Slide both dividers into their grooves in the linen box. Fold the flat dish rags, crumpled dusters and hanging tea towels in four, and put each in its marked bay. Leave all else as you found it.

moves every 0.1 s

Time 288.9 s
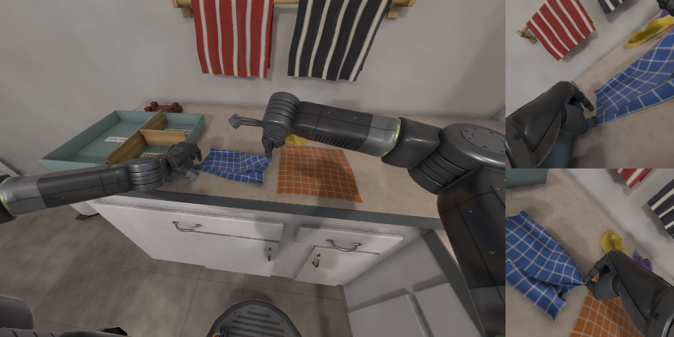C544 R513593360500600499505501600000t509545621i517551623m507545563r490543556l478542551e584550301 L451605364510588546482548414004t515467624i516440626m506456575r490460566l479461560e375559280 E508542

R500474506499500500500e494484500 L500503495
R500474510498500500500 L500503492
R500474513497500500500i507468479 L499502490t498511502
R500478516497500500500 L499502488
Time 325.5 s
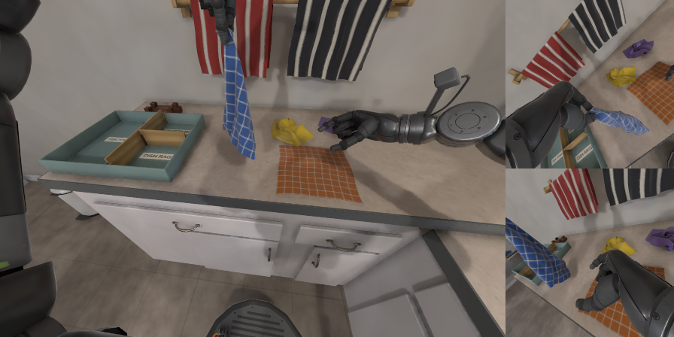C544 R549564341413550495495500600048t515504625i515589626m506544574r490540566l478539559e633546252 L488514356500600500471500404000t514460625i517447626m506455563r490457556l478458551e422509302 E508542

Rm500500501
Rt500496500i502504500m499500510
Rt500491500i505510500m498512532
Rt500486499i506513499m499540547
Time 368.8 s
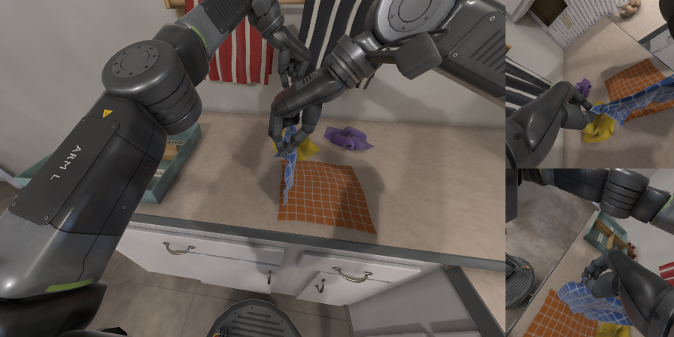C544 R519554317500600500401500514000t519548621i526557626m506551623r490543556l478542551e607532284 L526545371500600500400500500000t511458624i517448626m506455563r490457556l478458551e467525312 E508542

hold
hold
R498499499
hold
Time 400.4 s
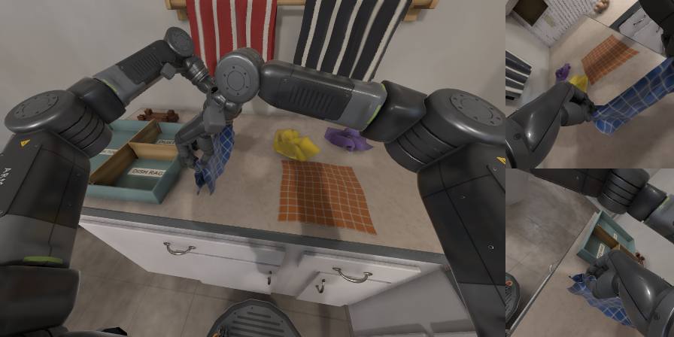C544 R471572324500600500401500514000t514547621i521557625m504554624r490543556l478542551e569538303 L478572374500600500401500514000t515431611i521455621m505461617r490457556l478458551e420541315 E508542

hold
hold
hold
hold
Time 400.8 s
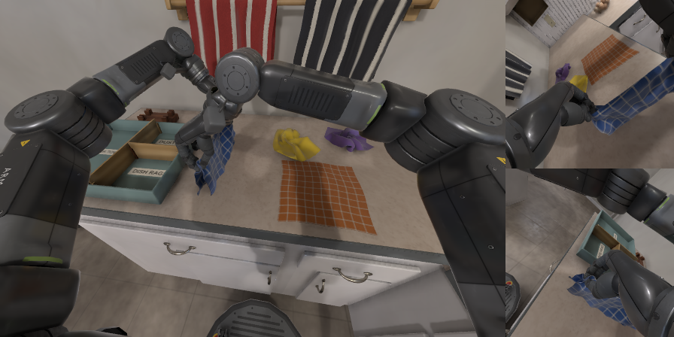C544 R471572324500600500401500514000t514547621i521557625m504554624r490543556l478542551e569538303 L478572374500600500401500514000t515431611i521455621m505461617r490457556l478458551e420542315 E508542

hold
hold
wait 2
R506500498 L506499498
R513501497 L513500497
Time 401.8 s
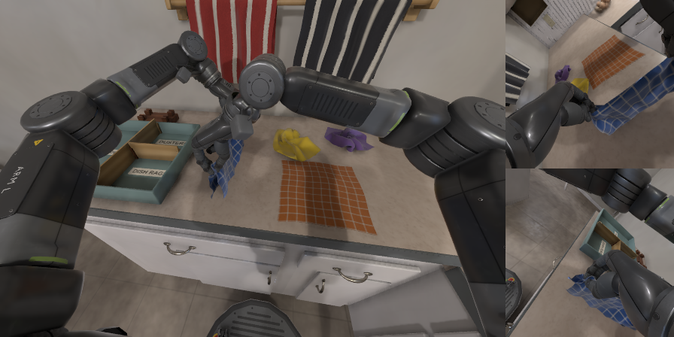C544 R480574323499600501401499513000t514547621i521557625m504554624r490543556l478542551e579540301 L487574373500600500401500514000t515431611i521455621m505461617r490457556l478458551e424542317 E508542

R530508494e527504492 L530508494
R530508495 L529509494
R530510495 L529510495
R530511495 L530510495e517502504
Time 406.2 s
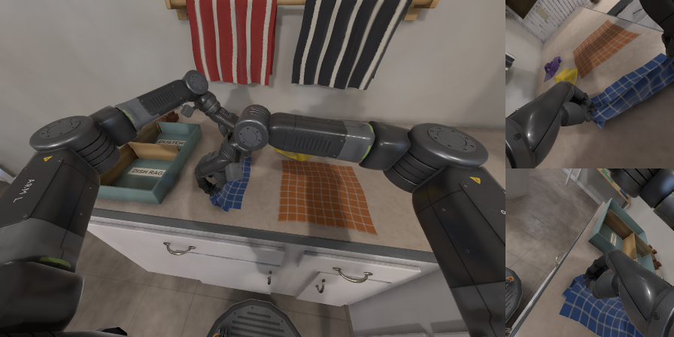C544 R475595323500600500401500514000t514547621i521557625m504554624r490543556l478542551e575551304 L482595374500600501401500514000t515431611i521455621m505461617r490457556l478458551e418553316 E508542

hold
R498500499500500498500 L498500499499500498500
R494502499500500496500 L494502499499500495500
R489504500500500492500e477490503 L488505500498500492500
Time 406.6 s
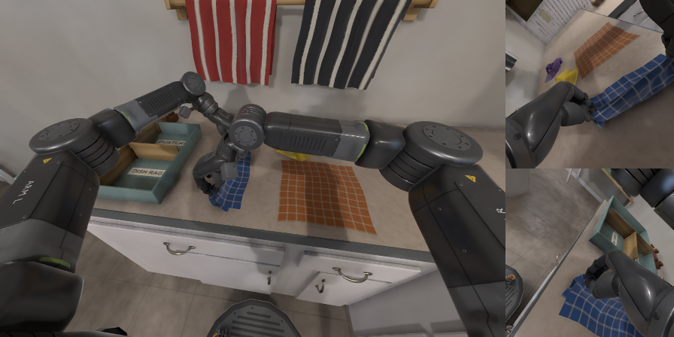C544 R474596323504600499401504514000t514547621i521557625m504554624r490543556l478542551e573550304 L481596374504600500401504514000t515431611i521455621m505461617r490457556l478458551e416554316 E508542

R485506500499499489500e468487503 L484507501498500489500
R483507501499499487500e460489503 L482509501498500487500
R483509501498500487500e459495502 L483509501498500487500
R484510501498500487500 L484510501498500487500e490516495
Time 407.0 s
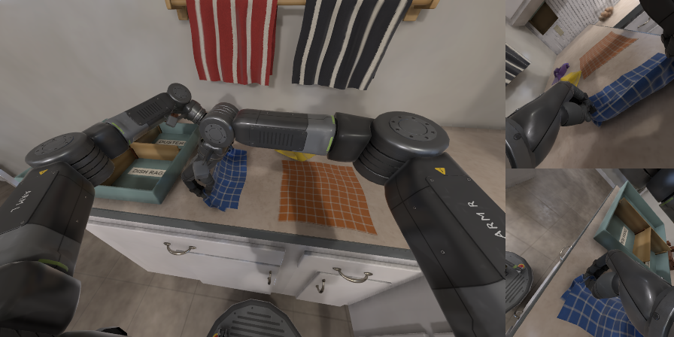C544 R468599324521598497403521513000t514547621i521557625m504554624r490543556l478542551e559546305 L475599375521598497403521514000t515431611i521455621m505461617r490457556l478458551e412560314 E508542

R485509501499500488500e460503499 L485509501498500487500
R484509501499500488500e458507497 L484510501498500487500
R483511501499500488500e456508495 L483511501498500487500
R485510501499500489500e461506493 L485510501499500490500
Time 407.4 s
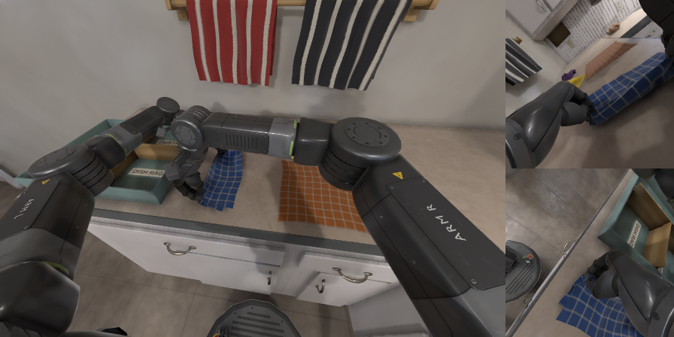C544 R462604325537593495408537513000t514547621i521557625m504554624r490543556l478542551e544548305 L469604376537593494408538513000t515431611i521455621m505461618r490457556l478458551e409566312 E508542

R489507500499500492500 L489507500499500492500
R495502499500500496500m501483490 L496502500
hold
hold
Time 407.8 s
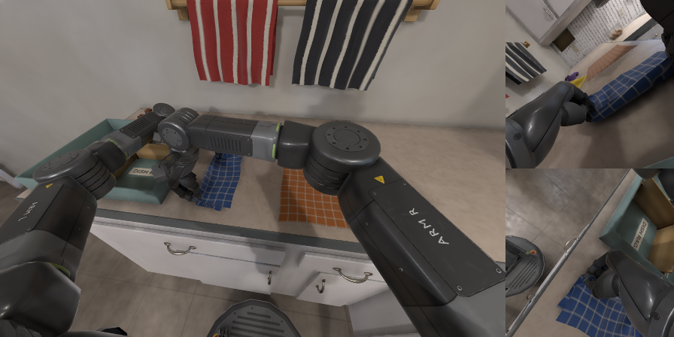C544 R460605325542591495410542512000t514547621i521557625m504554624r490543556l478542551e536549303 L467606376542590494410543513000t515431611i521455621m505461618r490457556l478458551e409569311 E508542

hold
hold
hold
Rt506529482i499481491m501485491l500500501 Lt504495497i498509496m500502498r500500501l500500501
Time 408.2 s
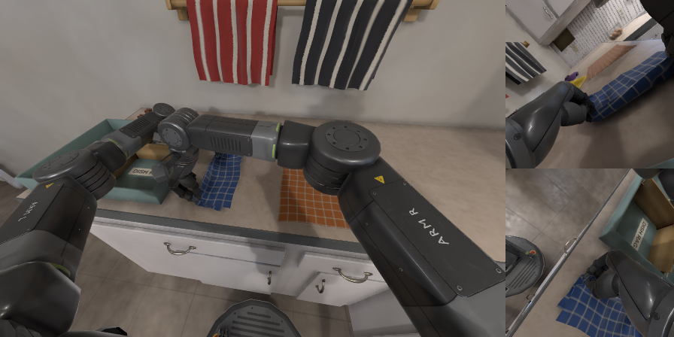C544 R460605325542591495410542512000t514547621i521557625m504554624r490543556l478542551e536549303 L467606376542591494410542513000t515431611i521455621m505461618r490457556l478458551e409569311 E508542

Rt503514493i500489496m501493496r500498504 L500498499t502509505i500501500m500496502r500502503
Rt501494501i501499499m502502500r500496506l501499504 Lt501528512i502490504m500484507r500503506l501502505
R501498499t500487503i499502500m503504501r500498505l501498505 L501497498t500531513m500484508r500502508l501503507
Rt500482503i500506500m502509501 Lt500534513i502484503m501481507
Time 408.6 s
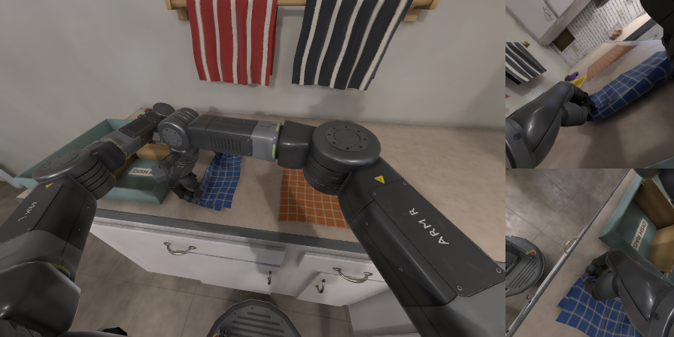C544 R460605325542591495410542512003t515540623i523558625m506557624r490540562l479540555e536549303 L467605376542591494410542513000t516433611i523451623m505459618r490460563l479461557e409569311 E508542

R500498499t500485503i500504501m502506501r500500502 Lt499531513i501491502m501484507r500500504l500501504
Rt500491501i500506501m501507501r500500502l500500502 L500498499t499535513i502487503m501480507r500500502
Rt500498500i500503500m500503500r500500502 Lt499532513i501491503m501482508
Rt500498500i500505500m499504500r500500502l500500502 Lt499536513i502486503m501477508
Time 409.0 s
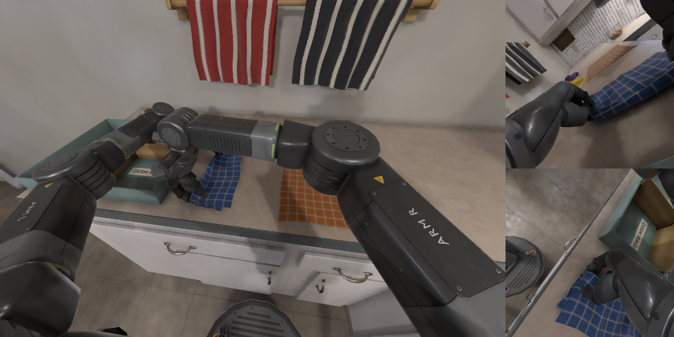C544 R460605326542591495410542512021t515529624i524564625m507564625r490540564l478540558e536549303 L467605376542591494410542513000t517433610i523451622m505459616r490460566l479461559e409569311 E508542

R501498499t500499500i500502500m499502500r500500502 L501498499501499500500t498532514i501491503m501481509
Rt500495500i500505500m500505500r500500502 Lt498537514i501485504m501477509
Rt500496500l500499501 L500498498t499537514i502481504m501471510
hold
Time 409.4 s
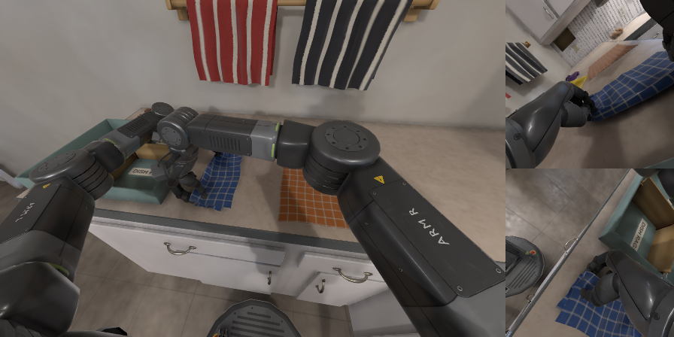C544 R460605326542591495410542512029t515525624i524569625m506569625r490540566l478539559e536549303 L467605376542591495410542512000t517433609i523450621m505459615r490460566l479461559e408569311 E508542

Li502481504
Rl501500500 L501498499t499538515i502480505
hold
hold
hold
hold
hold
hold
R501498498
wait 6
R501497499 L500496499500500501500
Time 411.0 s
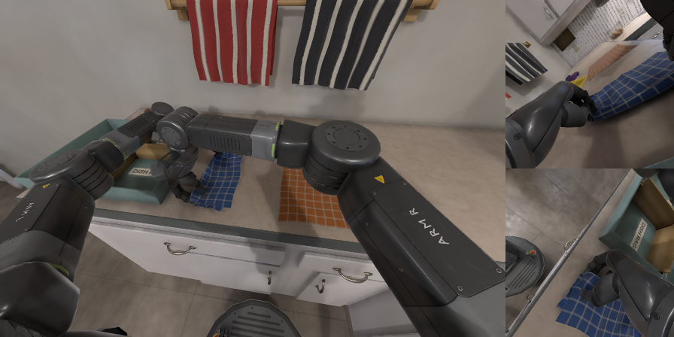C544 R460605325542591495410542512031t515524624i524569625m506570625r490540566l479539559e536549303 L467605376542591495410542512000t517433609i523450621m505458614r490460566l479461559e408569311 E508542

R500494499500500501500 L500493499500500502500
R498489499500500503500 L499489499500501503500
R497485499500501504500 L498486498501501504500
R497483499500501504500 L497483499501500504500
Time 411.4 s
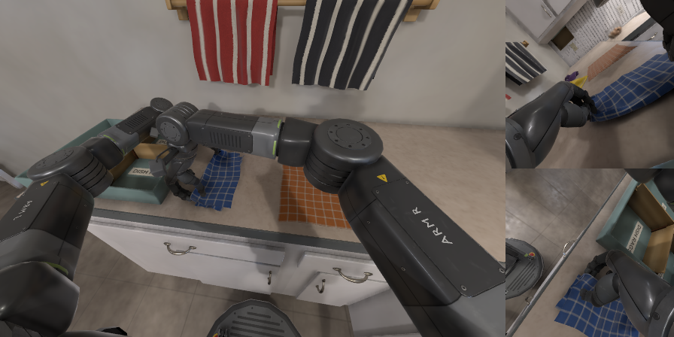C544 R459602326539592494409539513031t515524624i524569625m506570625r490540566l479539559e537548303 L466602376539592495409539513000t517433609i523450621m505458614r490460566l479461559e408567311 E508542

R497484499500500504500 L496483499501500504500
R497487500501500504500 L497486499500500504500
R498490500501500503500 L498490499
L500495499500500502500
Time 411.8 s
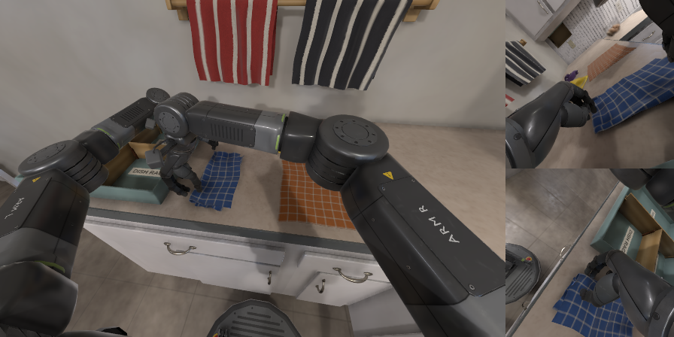C544 R457597326534594495407535513031t515524624i524569625m506570625r490540566l479539559e537547303 L464597376534594495407535513000t517433609i523450621m505458614r490460566l479461559e408563311 E508542

L501497499t498539515i503480504
Lt497539516i503479504
Lt497540516m500472511
Li504478504m500472511
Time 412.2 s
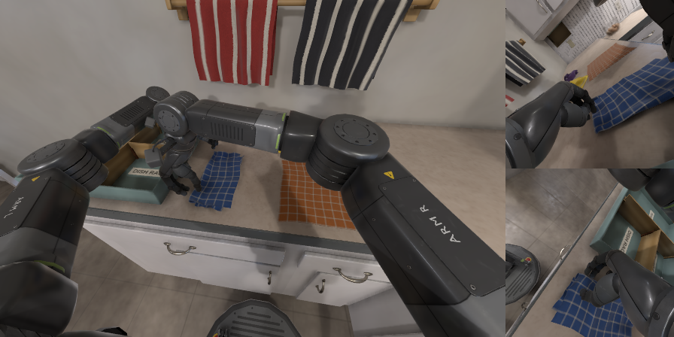C544 R457596326534594495407535513031t515524624i524569625m506570625r490540566l479539559e537546303 L464596376534594495407534513000t517433609i523450620m505458614r490460566l479461559e408563311 E508542

Lt496541516m500472511
Lt496541515i504478504
Lt498519503i500495501
Lt500508501i499500501
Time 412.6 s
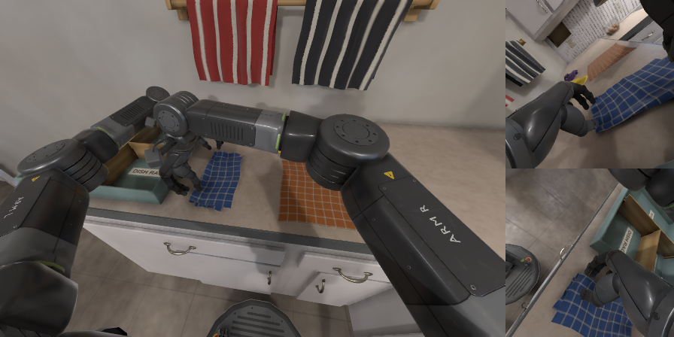C544 R457596326534594495407535513031t515524624i524569625m506570625r490540566l479539559e537546303 L464596376534594495407534513028t513473625i527428624m505430625r490460566l479461559e408563311 E508542

Lt501503500i498501501m501500500
R503496499500502501500 L500496498500499501500
R507493499500504503500 L500494498499497502500t501499499i499501500
R512489499500507505500 L499489497499494504500i499501500
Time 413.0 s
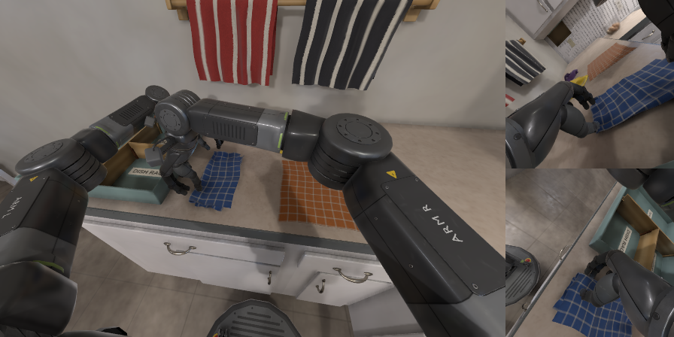C544 R458595326533594494407533515031t515524624i524569625m506570625r490540566l479539559e539546303 L464596376533594495406533511033t514477625i525429625m506430625r490460566l479461559e407562311 E508542

R517485498499510507500 L499485496498491506500
R520483498499512508500e533491504 L499481496498489508500t501499500
R521482498499512509500 L499481496497489508500t501499500i499501501e489484492
R521482498499512509500 L498482496497489508500e491482494
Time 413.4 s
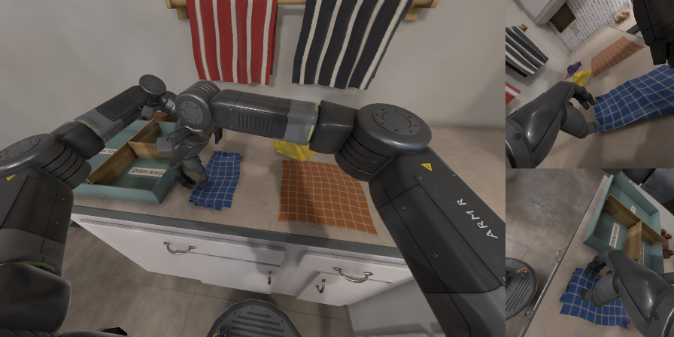C544 R464590325522597489407524528031t515524624i524569625m506570625r490540566l479539559e552543305 L463590375524597496403524498031t514476625i524430625m506430625r490460566l479461559e402557308 E508542

R521481499499513509500 L497481496498489508500
R518485499499511507500 L498485497498490507500i500501500
R514488498500508506500 L499487497498492505500
R508493498500504503500 L500492498499495503500
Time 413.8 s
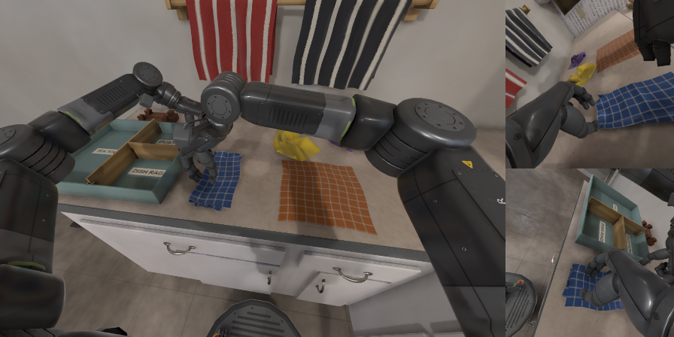C544 R470584325510599486410515541031t515524624i524569625m506570625r490540566l479539559e563541304 L461584375516599496402515485031t515476625i524431626m506430625r490460566l479461559e400552307 E508542

hold
hold
hold
hold
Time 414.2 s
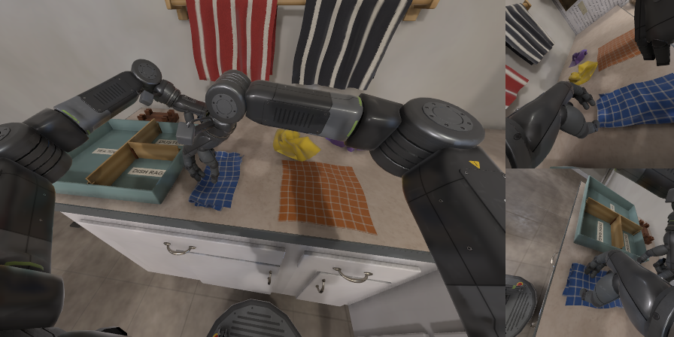C544 R471584325509599486411514543031t515524624i524569625m506570625r490540566l479539559e565541304 L461583375515599496403514482031t515476625i524431626m506430625r490460566l479461559e399551306 E508542

hold
hold
L502499498
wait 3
Li500499500
Lt500505501i499493501m500506497
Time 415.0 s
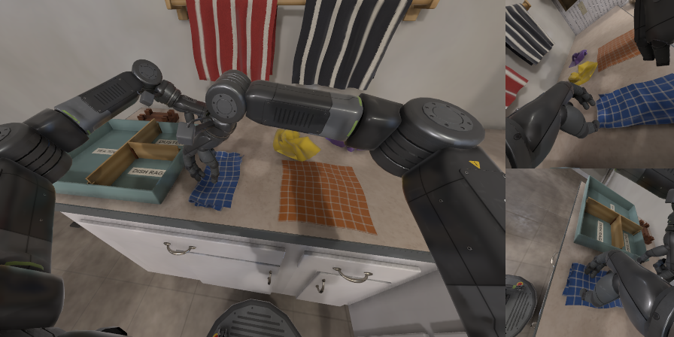C544 R471584325509599486411514543031t515524624i524569625m506570625r490540566l479539559e565541304 L461584374515599496403514483031t515476625i524431626m506430625r490460566l479461559e399551306 E508542

Lt500517502i497480502m499520483
Lt500529500i496470500m499525465
Lt500530497i493472497m500519456
Lt501521497i494483496m501508470
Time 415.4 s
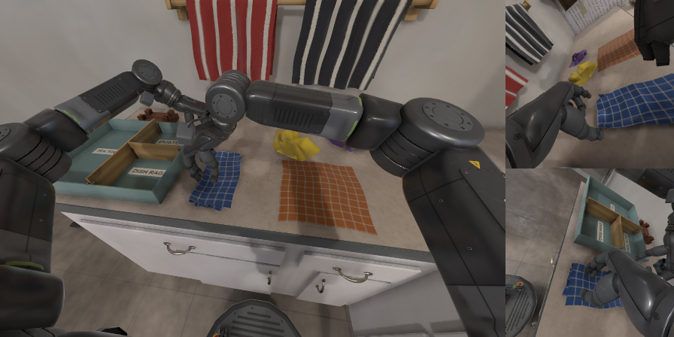C544 R471584325509599486411514543031t515524624i524569625m506570625r490540566l479539559e565541304 L461584374515599496403514483058t515501625i520401626m505456591r490460566l479461559e399551306 E508542

Lm501500485
Lm501500494
Lt500501500
Lm500500498
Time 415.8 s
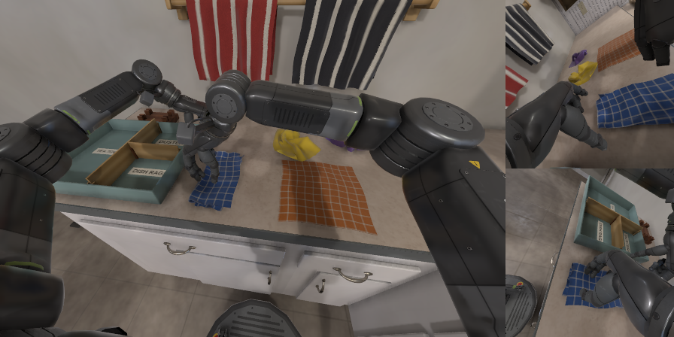C544 R471584325509599486411514543031t515524624i524569625m506570625r490540566l479539559e565541304 L461584374515599496403514483071t515512623i516395624m506456575r490460566l479461559e399551306 E508542

Rt500495501i499507502m499494497
Rt500483502i497520502m499480483
Rt500471500i496530500m499475465
Rt500470498i495528497m500481456
